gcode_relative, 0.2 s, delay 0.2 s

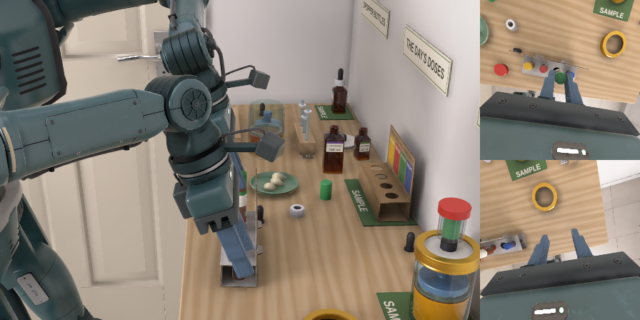R 449 -353 164, 34 -1 -94, -3 -100 0, 44. L 448 -134 161, 34 -2 -94, -4 -100 0, 20. Base. Camera 429 -1000 589, 2 91 -42, 100 -3 0

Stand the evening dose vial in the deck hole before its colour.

T2 G91 G1 X0.2 Y-0.4 Z-5.0 A0.0 B0.0 C0.0 S14.9
